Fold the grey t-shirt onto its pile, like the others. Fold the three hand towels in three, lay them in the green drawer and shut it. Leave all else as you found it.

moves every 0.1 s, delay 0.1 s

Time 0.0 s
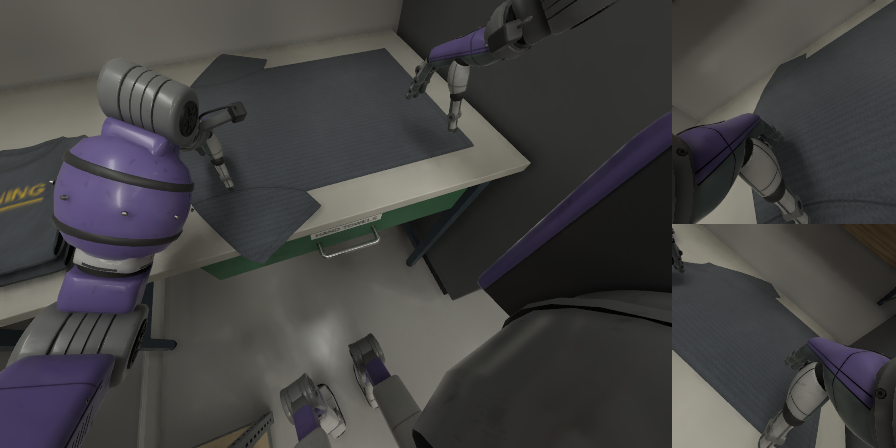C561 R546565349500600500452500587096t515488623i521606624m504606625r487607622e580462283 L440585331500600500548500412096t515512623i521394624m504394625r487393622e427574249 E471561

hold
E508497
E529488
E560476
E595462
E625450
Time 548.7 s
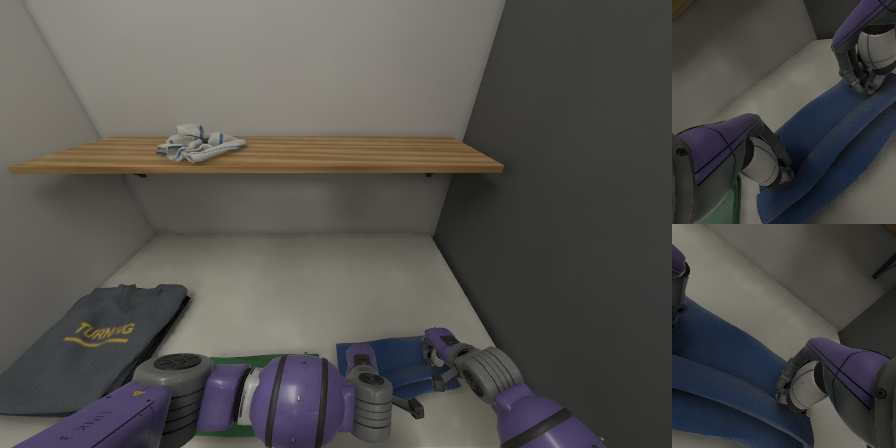C534 R561655317500600505495495600000t515540624i521555625m504555625r488555622e587603220 L517655307500600505500505400002t515462625i521444626m504445625r487443622e443593277 E500534

R502500485 L501500486
R502501484 L501501484
R502500484 L502500484
R502500484 L502500484
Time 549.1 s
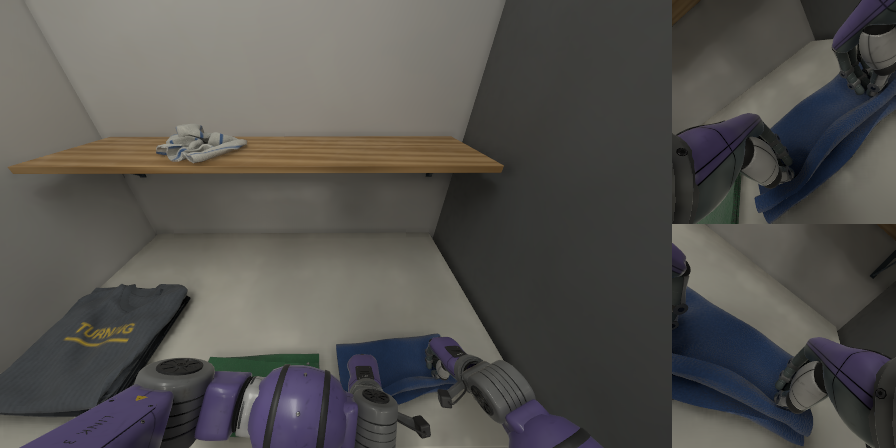C534 R562655311500600505495495600003t515538624i521555625m504556625r487556622e588602214 L518655302500600505501505400002t515462625i521444626m504445625r487444622e443594275 E500534

R502500484 L502500484
R502500483 L502500482
R502499481 L502499481e504504496
R501498482 L502497482
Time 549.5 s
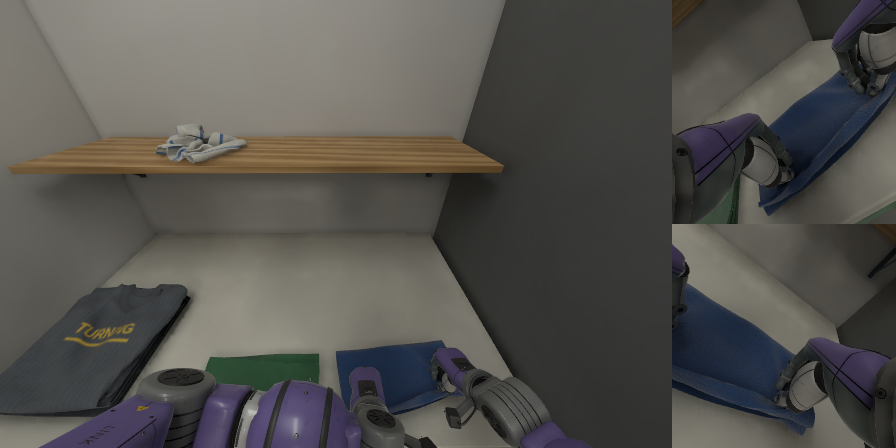C534 R563655305500600505495495600003t515538624i521555625m504556625r487556622e589600208 L519655295500600505501505400002t515462624i521444626m504445625r487444622e444597273 E500534

R501496485 L502496485
R501490490 L501490489
R501483494 L501483494
R500474497 L500474497
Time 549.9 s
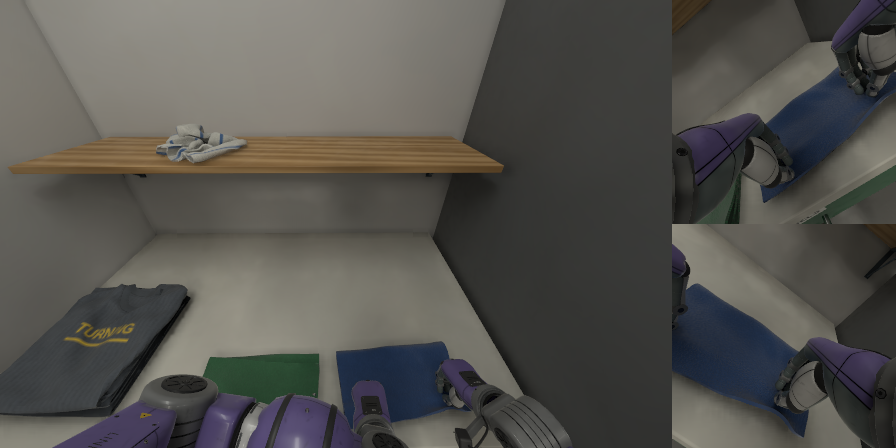C534 R563653298500600505495495600003t515538624i521555625m504556625r487556622e591597202 L519653288501600505500505400002t515462625i521444626m504444625r487444622e445598271 E500534

R500469498 L500469498e502493509
R500478499 L500478499
hold
hold
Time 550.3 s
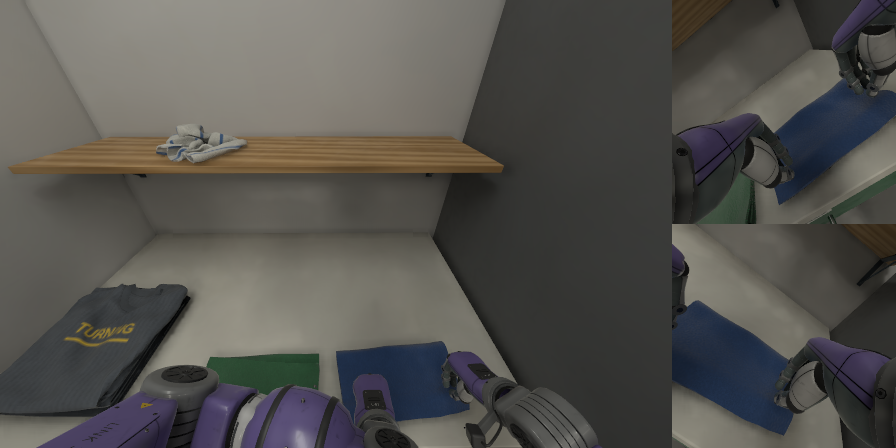C534 R563643298500600505495495600003t515538624i521555625m504556625r487556622e594595202 L520642287501600505500505400002t515462625i521444626m504444625r487444622e445596274 E500534

hold
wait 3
R500499501
hold
hold
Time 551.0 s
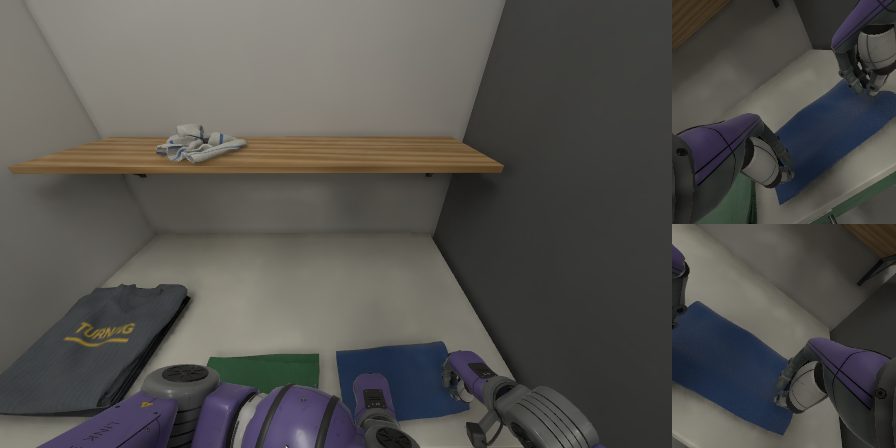C534 R563642298500600505495495600003t515538624i521555625m504556625r487556622e594595202 L520642287500600505501505400002t515462625i521444626m504444625r487444622e445596274 E500534

hold
R496493504502501500500t500497500i500503500m500503500r500503500 L487489513502500499500t500503500i500498500m500497500r500497500
R493487507 L475479526503500498500r500498500
R491483509503501500500t500495500i500505500m500505500r500505500 L468473534504501497500t500505500i500495500m500495500r500495500
R492484509503501500500t500498500i500503500m500502500r500502500 L468473533504501497500t500502500i500498500m500498500r500499500e462477511
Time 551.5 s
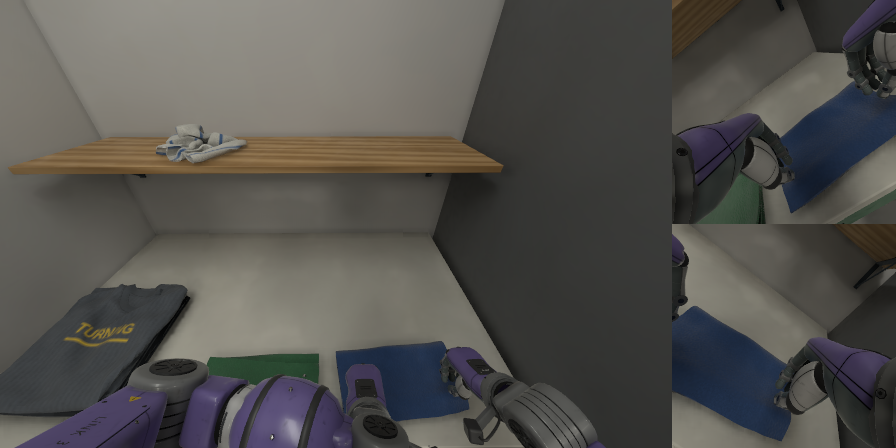C534 R562640299500600506495493600007t515536624i521557625m504558625r487558622e593596203 L515638293502600507501507400006t515464625i521443626m504442625r487442622e439593276 E500534

R492484509503502500500t500495500i500505500m500505500r500505500 L468471531504500498500t500506500i500494500m500495500r500495500e462475510
R493486509502502500500t500498500i500502500m500502500r500502500 L469471528504500498500t500502500i500498500m500498500r500498500e464476506
R493486509503501500500t500494500i500506500m500506500r500506500 L469470527504500497500t500507500i500494500m500494500r500493500e463475502
R493487508503501500500t500498500i500502500m500502500r500502500 L469471526504500497500t500502500i500499500m500498500r500498500
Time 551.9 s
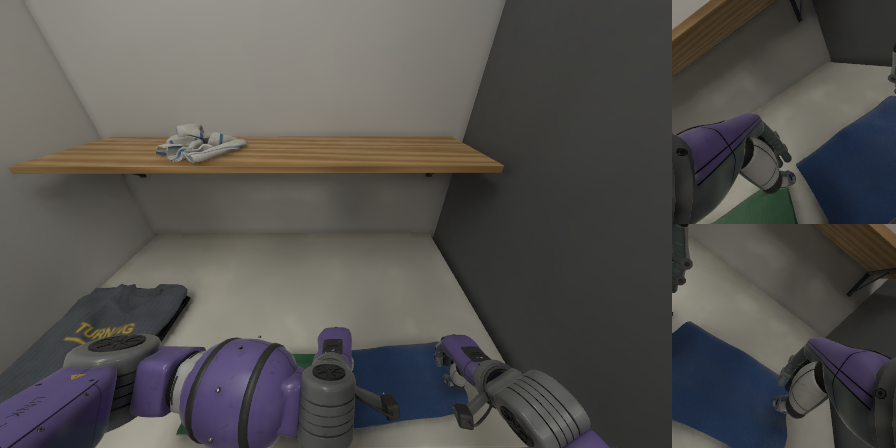C534 R559633303500599510498490599016t515531624i521562625m504563625r487563622e591598206 L502627305505599513500513401015t515468625i521438625m504438625r487438622e423583280 E500534

R493487508503501500500t500493500i500507500m500506500r500506500 L469469525505500497500t500507500i500494500m500493500r500494500
R493488508502501500500t500498500i500502500m500502500r500502500 L470469522504501498500t500501500i500498500m500499500r500499500
R494489509503501500500t500495500i500505500m500505500r500505500 L471468520503501499500t500505500i500494500m500495500r500495500
R495490508503501500500t500498500i500502500m500502500r500502500 L471467519502501499500t500501500i500498500m500499500r500499500e471470493
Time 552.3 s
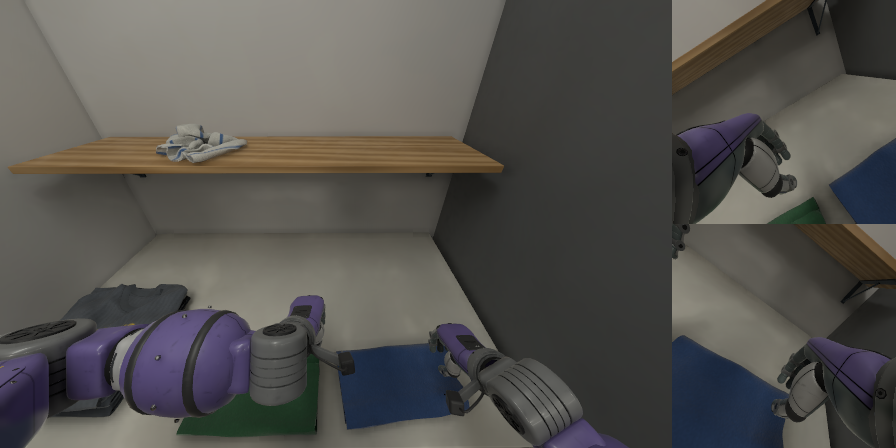C534 R556628307500599514499486599026t515526624i521568625m504567625r487568622e589601210 L489614316510598519500519402025t515473625i521433625m504433625r487432622e409573278 E500534

R495491508503500500500t500496500i500503500m500504500r500503500 L470464520502501500500t500504500i500496500m500496500r500496500e471468492
R495491507502500500500m500502500 L470463519502502500500t500502500i500499500m500499500r500499500e473468489
R495492507502500500500t500497500i500503500m500502500r500503500 L471464518502502500500t500504500i500497500m500497500r500497500e475471487
R495491508503500500500m500502500 L470461518502502500500t500502500i500499500e476470485
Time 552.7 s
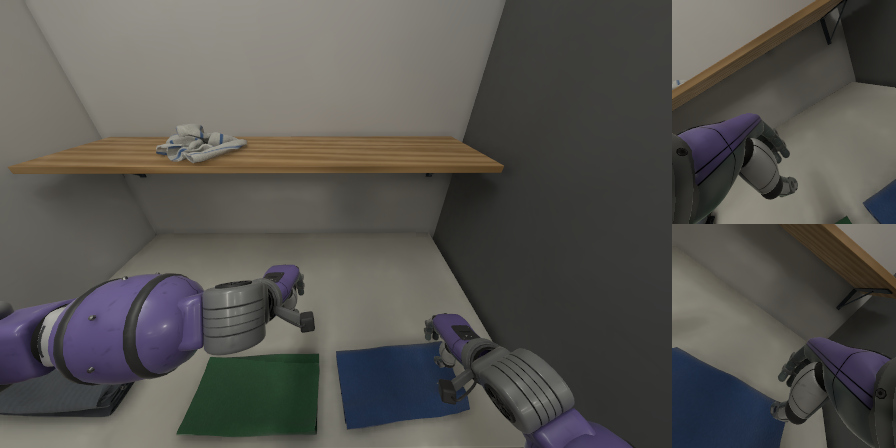C534 R554624310500598518500482598033t515523624i521570625m504571625r487571622e587602213 L478600324510597521498522402031t515476625i521430626m504430625r487429622e397561275 E500534

R495492508503500500500t500498500i500502500r500502500 L471461517502501500500t500503500i500497500m500497500r500497500e479472484
R495492508503500500500t500498500i500502500m500502500r500502500 L471459517502501500500
R495493507503500500500t500498500m500502500 L471460516502502500500t500503500i500498500m500498500r500498500
R496493507t500497500i500502500m500502500r500502500 L471461515m500498500r500498500
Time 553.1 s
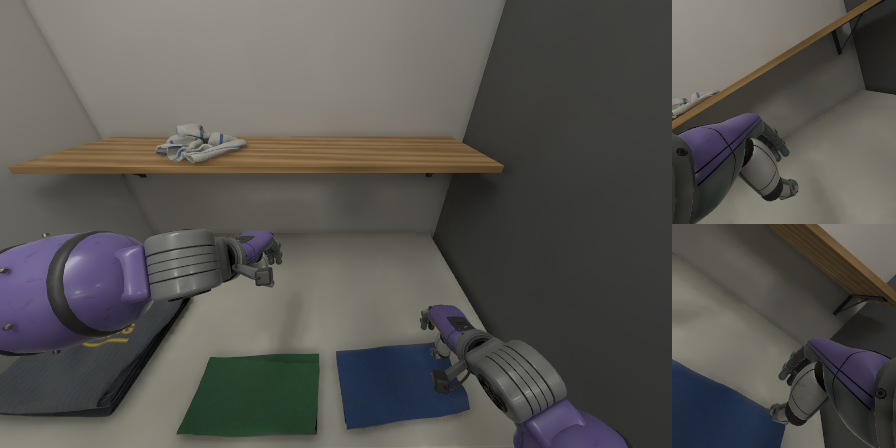C534 R552621313500598522500478598037t515521624i521573625m504573626r487574622e585604216 L466584331511596524496525403037t515479625i521427626m504427625r487427622e388549268 E500534

R496493507502500500500 L471461513502502500500t500502500i500498500m500498500r500498500
R496494507503500500500t501498500i500502500m500502500r500502500 L472461512m500498500r500498500
R496494507503500500500 L471461511502502500500t500502500i500498500m500498500r500498500
R496494506503500500500t500498500i500502500m500502500r500502500 L471461510i500498500
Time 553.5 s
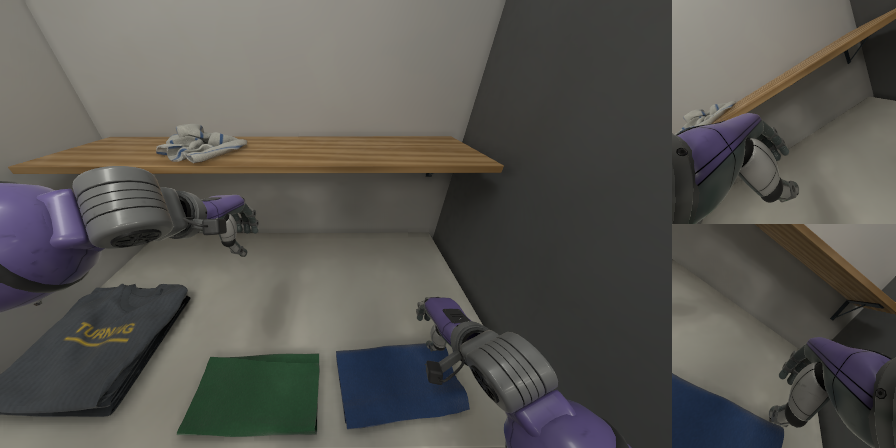C534 R550618316500597525500475597042t515518624i521575625m504575626r487576622e584605219 L454568336511596526493527404041t515481624i521425626m504425625r487425622e383541261 E500534

R496494506503500500500t500498500 L471462508502502499500t500502500i500498500m500498500r500498500
R495494506t500498500i500502500m500502500r500502500 L470462507
R496493506502500500500 L470464505501501501500
R496494506502500500500t500499500 L471466505500501502500
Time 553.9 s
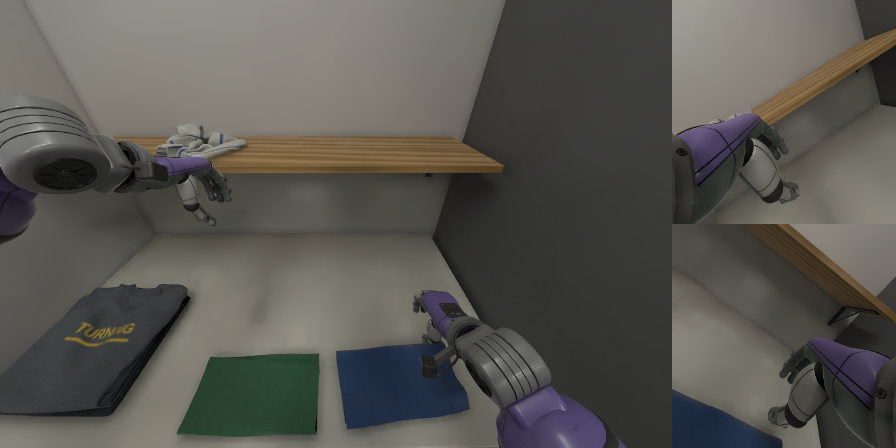C534 R548615319500596529500471596046t515517624i521577625m504577626r487577622e582606221 L442552340513595528491529405045t514483624i521423626m504423625r487422622e380536255 E500534

R497494506503500500500t500499500 L471465504500502502500
R496495506t500498500i500501500m500501500r500501500 L471465504499502502500
R496495505502500500500t500499500 L471467504499501502500e501489501
R496495505502500500500t500499500i500502500m500501500r500502500 L471467504499501502500e502487503
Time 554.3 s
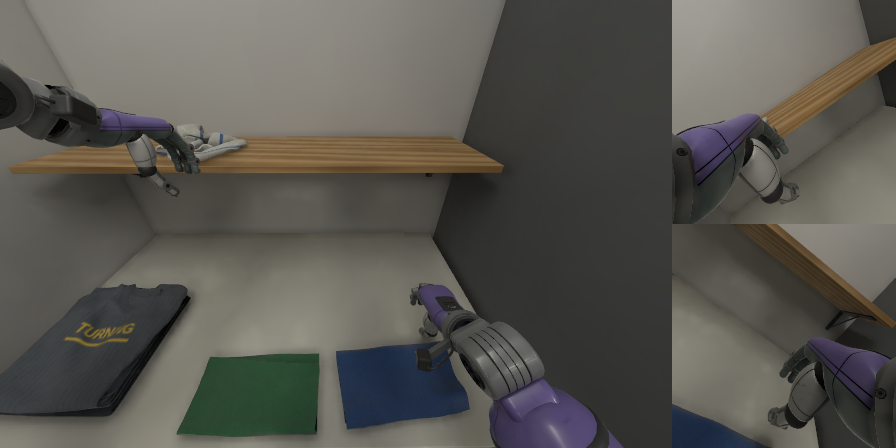C534 R547613322500595532500468595048t515515624i521578625m504578626r487578622e581607224 L430537342511596527488528405045t514483624i521423626m504422625r487422622e379533253 E500534

R497494505502500500500t500499500 L471467503500501502500
R497495505502500500500m500501500 L471466503500501503500
R497495505502500500500t500499500 L471467503499501503500
R496495505502500501500t500498500i500501500m500501500r500501500 L471468502499502502500
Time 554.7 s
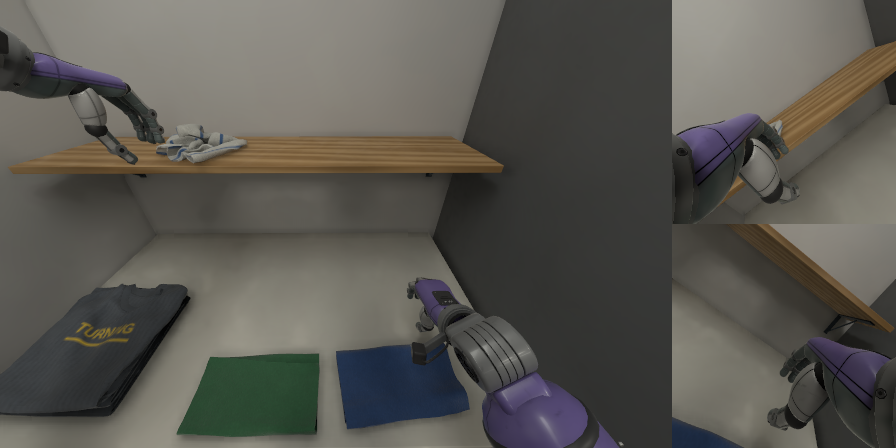C534 R545610324500594534500466594050t515514624i521580625m504579626r487580622e579607226 L418524343509596526486527405045t514483624i521423626m504422625r487422622e380528255 E500534

R496495505502500501500t500499500 L471468502500502502500
R496495504502500500500t500498500m500501500r500501500 L470468501500501503500
R497496504502500500500t500499500 L471469501499501503500
R498496504502500500500r500501500 L473471501
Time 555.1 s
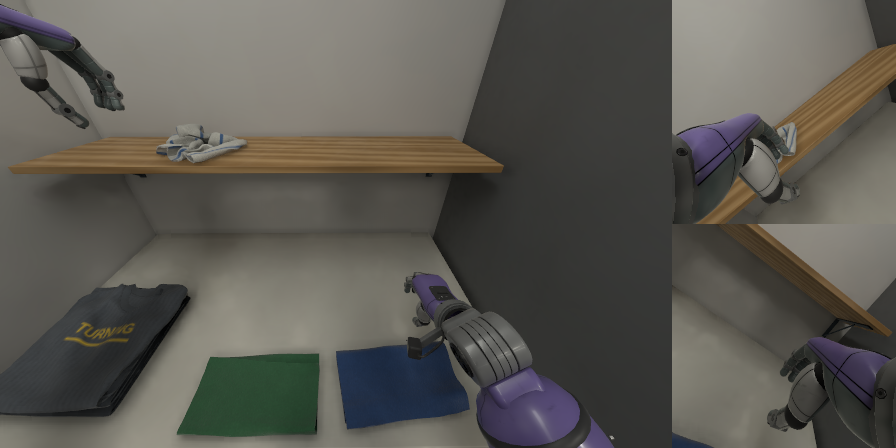C534 R544608326500593537500463593052t515513624i521580625m504580626r487581622e578608228 L406511344507597525482526405045t514483624i521423626m504422625r487422622e383523260 E500534

L483481501
L493493501500500501500
L499499500
hold
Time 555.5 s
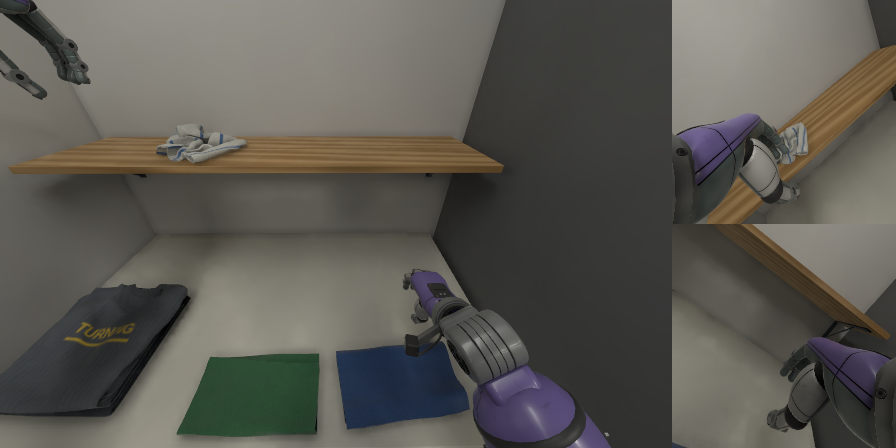C534 R543607327500592539500461592053t515512624i521581625m504581626r487582622e577608229 L398502344505597524481524405045t514483624i521423626m504422625r487422622e386518263 E500534

hold
hold
B501502500
B506507500
R499500500 B514514501
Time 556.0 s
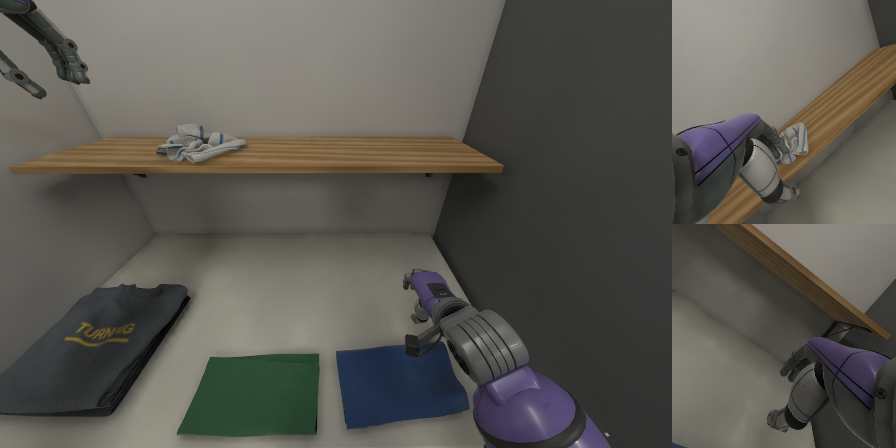C534 R543607327500592539500461592053t515512624i521581625m504581626r487582622e577608229 L398502344505597524481524405045t514483624i521423626m504422625r487422622e386518263 E500534

B522521501
B528527501
B532532501
B534535502
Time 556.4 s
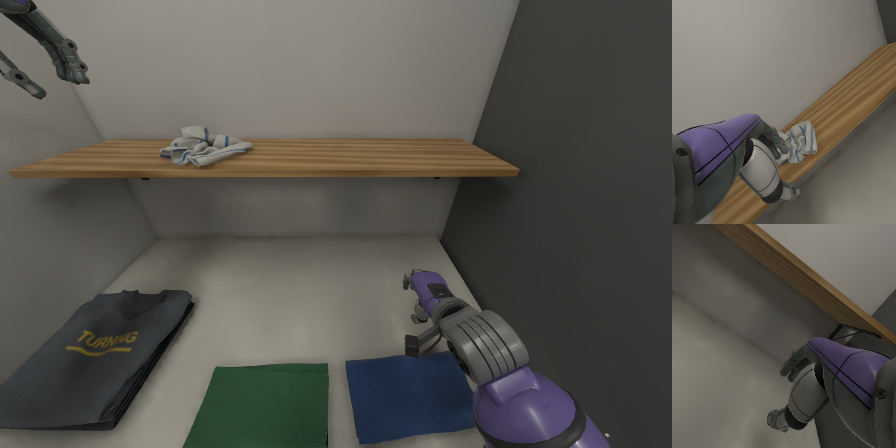C534 R543607327500592539500461592053t515512624i521581625m504581626r487582622e577608228 L398502344505597524481524405045t514483624i521423626m504422625r487422622e386518263 E500534

B535535502
B533534501
B531531501
B526527501
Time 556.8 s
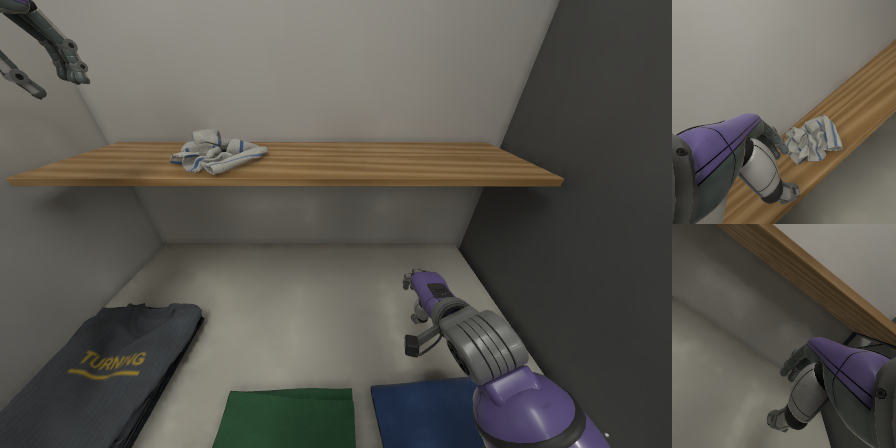C534 R543607327500592539500461592053t515512624i521581625m504581626r487582622e578608228 L398503344505597524481524405045t514483624i521423626m504422625r487422622e386518263 E500534

B521521501
B513514500
B506506500
hold
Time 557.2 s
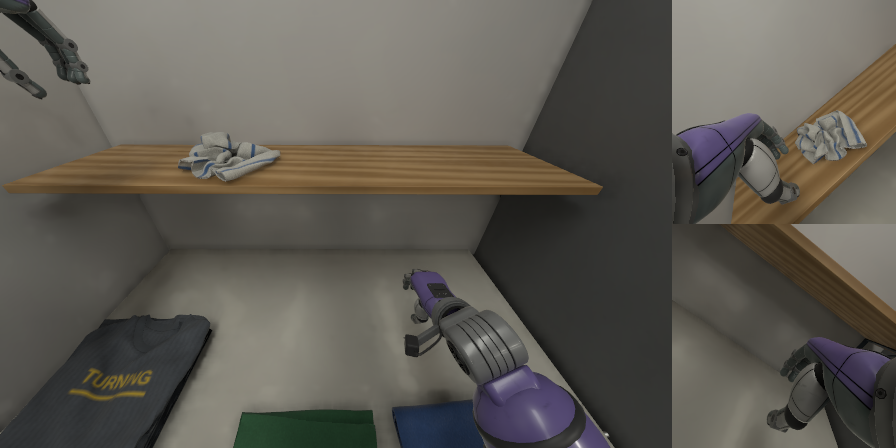C534 R544607327500592538500462592053t515512624i521581625m504581626r487582622e578608228 L398503344505597524481524405045t514483624i521423626m504422625r487422622e387518263 E500534

hold
hold
hold
hold
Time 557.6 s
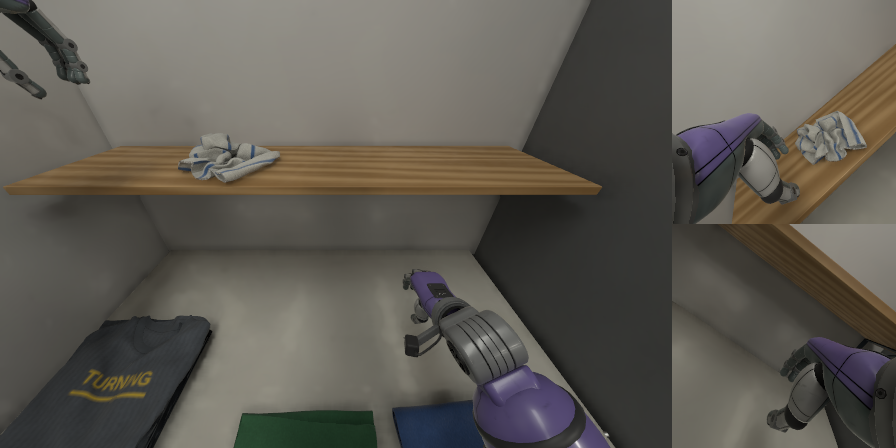C534 R543607327500592539500461592053t515512624i521581625m504581626r487582622e577608229 L398502344505597524481525405045t514483624i521423626m504422625r487422622e385518263 E500534

hold
hold
L511504506499495500500t501497500i500503500m500502500r500503500
L522508514498489500500t501495500m500501500r500506500
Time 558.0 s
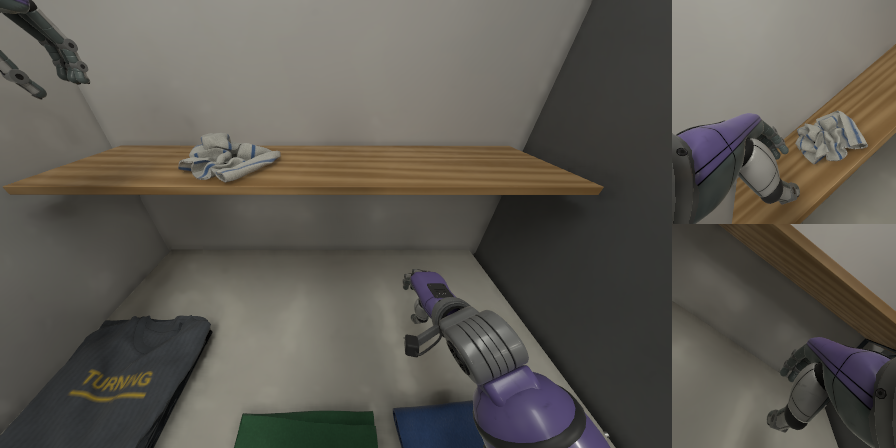C534 R543607327500592539500461592053t515512624i521581625m504581626r487582622e577608229 L398502344505597524481524405045t514483624i521423626m504422625r487422622e386518263 E500534

L529511518497486500500t501485498i500508499m500504499
L529511517497486500500t500496500i500504500m500505500
L527512516497486500500t500497500i500505500r500504500
L526513515498486500500t500499501i500504501m500504501r500505500
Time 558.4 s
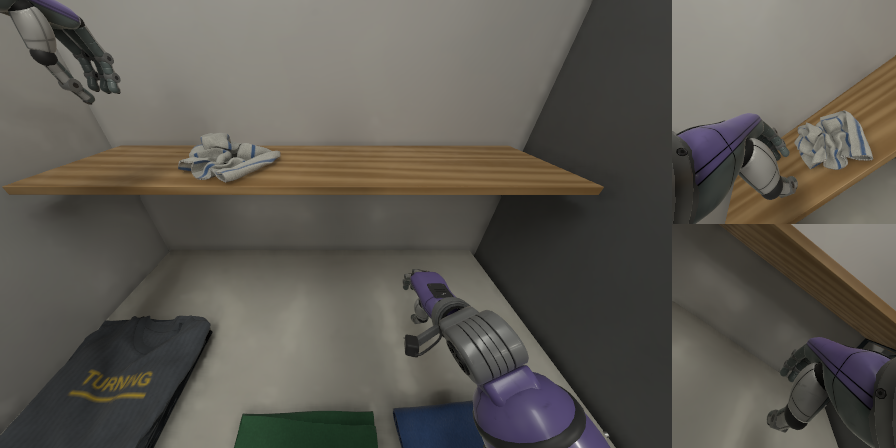C534 R543607327500592539500461592053t515512624i521581625m504581626r487582622e577608228 L408506350501598521498521402030t515473624i521429625m504426625r487428622e389518268 E500534

L525514515498486500500i500505500m500505500r500505500
L525515515497487501500t500496500i500506500m500505500r500505500
L524515515497487501500t500495500i500506500m500506500r500505500
L524516514498487500500i500506500m500505500r500505500
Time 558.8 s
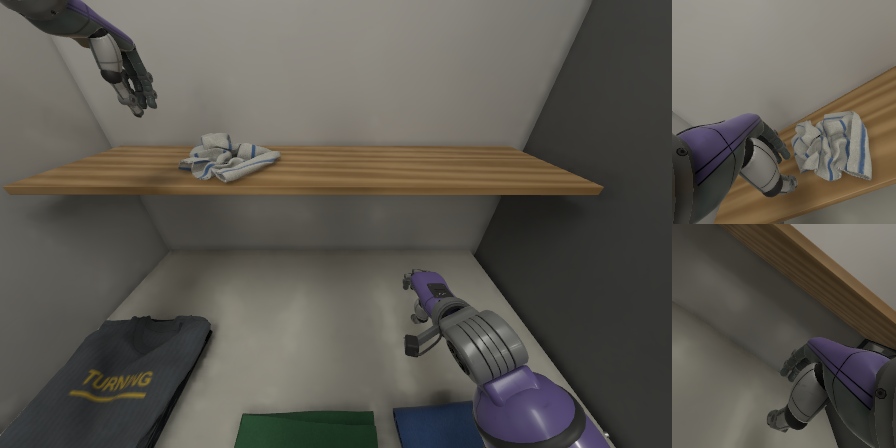C534 R543607327500592539500461592053t515512624i521581625m504581626r487582622e577608229 L418512356497599517517517403024t515472625i521434626m504432625r487433622e394517275 E500534

L525517514498486499500t500496500m500505500r500504500
L525518515497486499500t500497499i500504499m500502499r500504500e521496518
L526519516497486499500t501489497i500508498m500504499
L527521516497486498500t500496500i500503500m500505500r500503500
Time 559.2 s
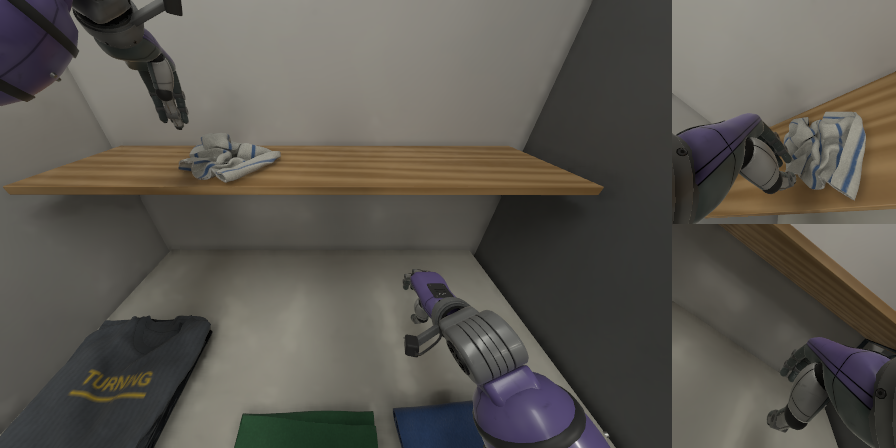C534 R543607327500592539500461592053t515512624i521581625m504581626r487582622e577608229 L428519362495599512536513408014t515468624i521440626m504437625r487439622e402517282 E500534

L525522514497486498500t500497500i500501500m500501500
L522523513497486498500t500493498i500504499m500503499r500503500
L516522510497487499500t499500501i500501500m500503500
L512523507497487499500t500496499i500503499m500502500
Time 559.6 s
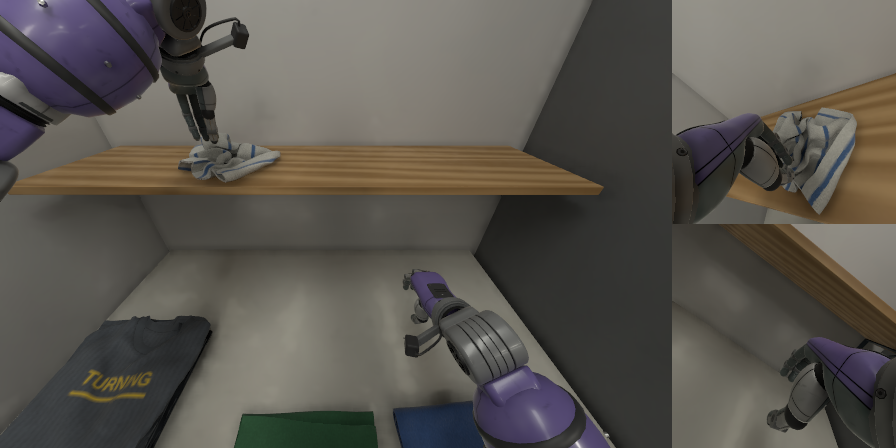C534 R543607327500592539500461592053t515512624i521581625m504581626r487582622e577608228 L438528367496600507554508416004t516461623i521444625m504440625r487442622e413517290 E500534

L506523503498492499500t499504502i500498501m500500501
L502521501t500499500i500501500m501500500
L500521500t500494498i500503499m500502499
L500521500500500500500t500501500i500499500m500502500
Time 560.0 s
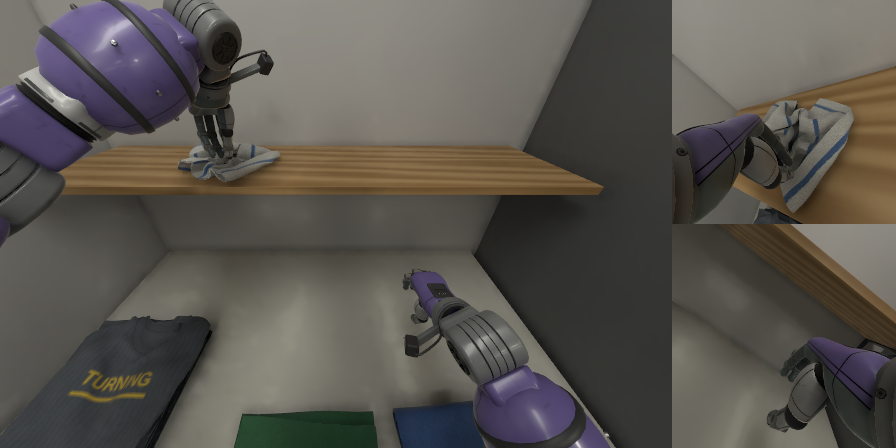C534 R543607327500592539500461592053t515512624i521581625m504581626r487582622e577608228 L441537369497600504564505423002t515461624i521445625m504442625r487443622e416521293 E500534

L500514500t500503501
hold
hold
hold
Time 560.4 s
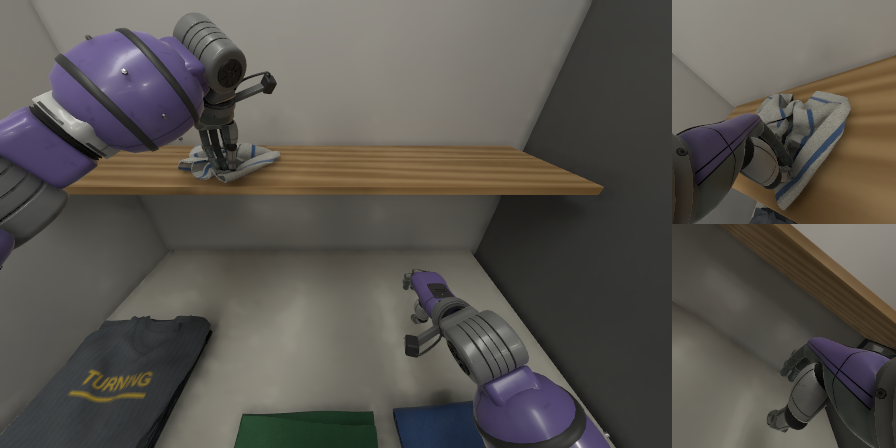C534 R543607327500592539500461592053t515512624i521581625m504581626r487582622e577608228 L441543369497600504564505423002t515462624i521444625m504444625r487443622e415524293 E500534

hold
L502501499
L504503497
L506503496
L506503496
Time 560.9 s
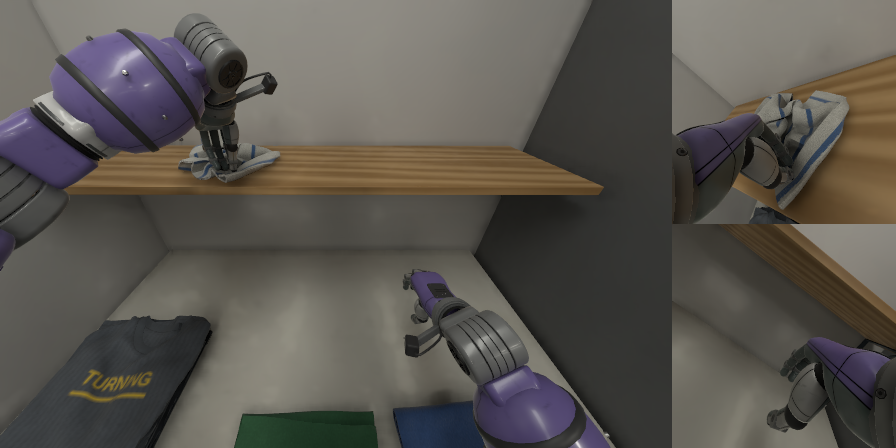C534 R543607327500592539500461592053t515512624i521581625m504581626r487582622e577608228 L442543369497600504564505423003t515462625i521444625m504444625r487443622e415524293 E500534

L507501495
L508501494e501497500
L510500493
L510500493
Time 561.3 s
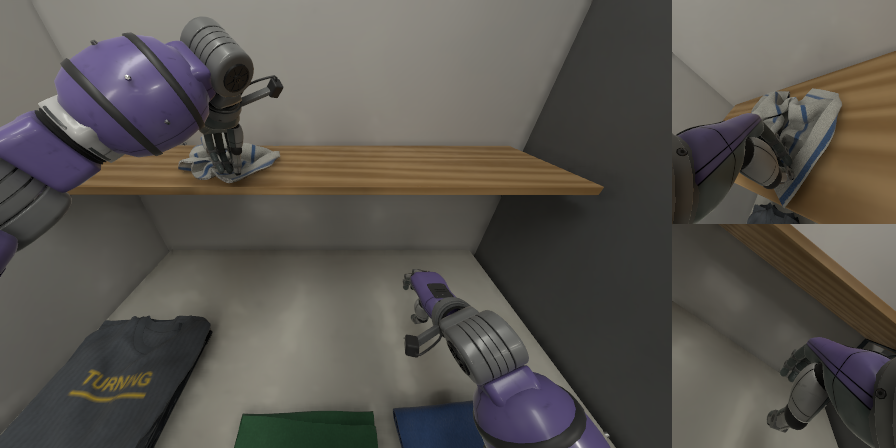C534 R543607327500592539500461592053t515512624i521581625m504581626r487582622e577608229 L445544367497600504564505423003t515462625i521444625m504444625r487443622e415525293 E500534

L510501493
L510500493e501495500
L510500493e501492499
L511500493e501493500
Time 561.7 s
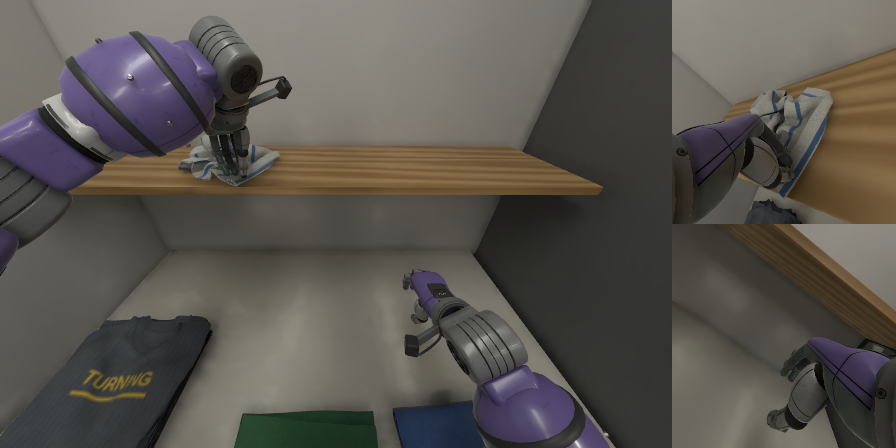C534 R543608327500592539500461592053t515512624i521581625m504581626r487582622e577608228 L449544364497600504564505423003t515462625i521444625m504444625r487443622e416524293 E500534

L511500493e502494500
L511501493e503494500
L511498493e503492500
L511501493e503493500
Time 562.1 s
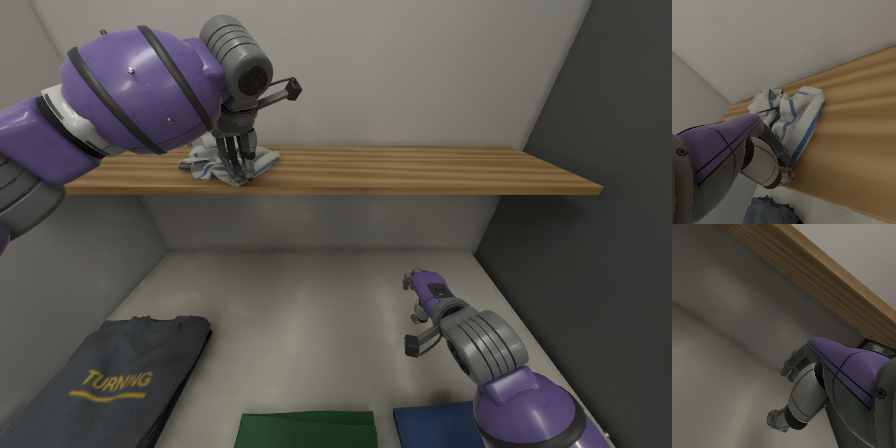C534 R543607327500592539500461592053t515512624i521581625m504581626r487582622e577608229 L453544361497600504564505423003t515462625i521444625m504444625r487443622e416521293 E500534

L511502493e503494501
L510498493e503492500
L510500493e503494500
L509500493e503493499
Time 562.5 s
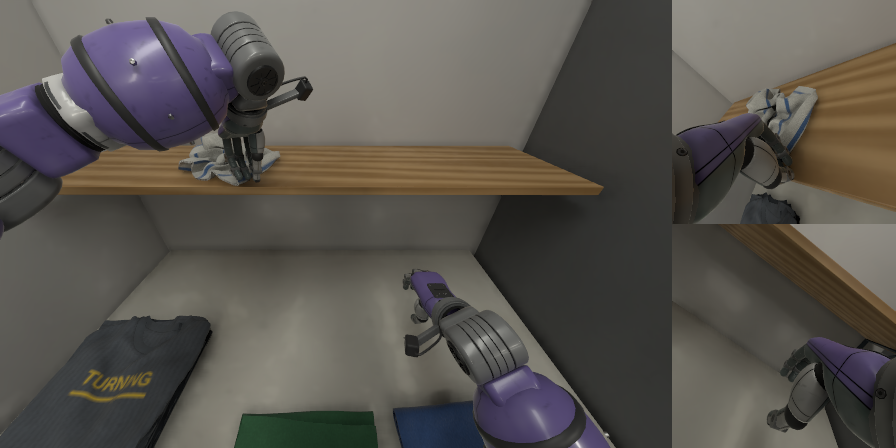C534 R543607327500592539500461592053t515512624i521581625m504581626r487582622e577608228 L458544358497600504564505423003t515462625i521444625m504444625r487443622e417518293 E500534

L508499493e502492499
L506500493t500503500i500497500m500497500r500497500e500493498
L506497492503503502500e497490496
L505490491506505504500e495484492
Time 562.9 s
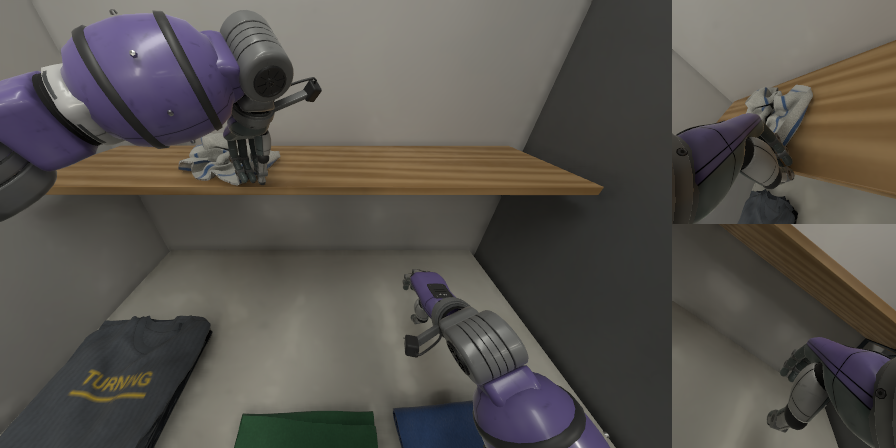C534 R543608327500592538500462592053t515512624i521581625m504581626r487582622e577608228 L461545355497600504564505423004t515463625i521444625m504444625r487443622e418515293 E500534

L505487489507507506500t500504500i500496500m500496500r500497500e495480490
L504481490507507506500t500503500i500497500m500497500e496478489
L503476490508507505500t500505500i500495500m500495500r500495500e495481489
L503477491507506504500e495486491
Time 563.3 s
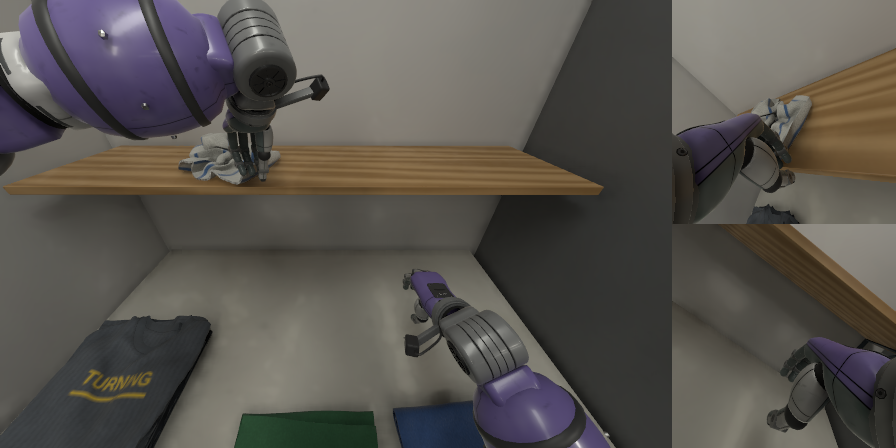C534 R543607327500592539500461592053t515512624i521581625m504581626r487582622e577608229 L463539352490599514556517419012t515467625i521439625m504439625r487439622e416508289 E500534

L501484494504504503500m500497500
hold
L500499500
L500500500500500500500
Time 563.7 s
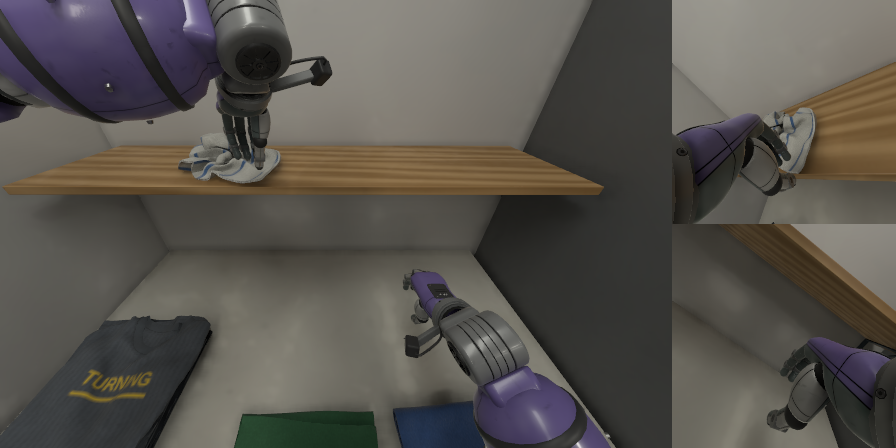C534 R543607327500592539500461592053t515512624i521581625m504581626r487582622e577608228 L464532349487597521550525417019t515470624i521436625m504436625r487435622e415504286 E500534

hold
hold
B499500500
B491500500
